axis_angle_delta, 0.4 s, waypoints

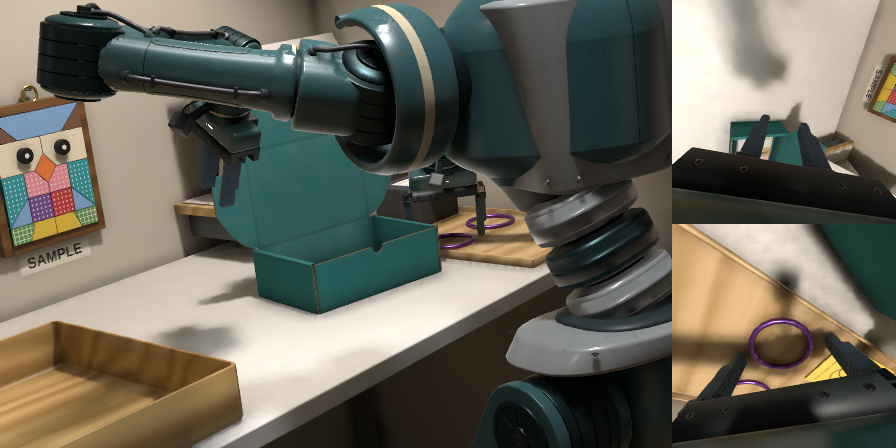R 581 -183 807, 19 -9 -98, 44 90 0, 110. L 448 272 993, 43 7 -90, 89 15 44, 40. Base. Camera -955 792 1273, 87 -43 -23, -47 -88 -12

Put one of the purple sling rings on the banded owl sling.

right position: 0.0 -0.1 -1.0; rotation: 0.36 -0.88 0.30 0.1
left position: 0.0 0.0 0.0
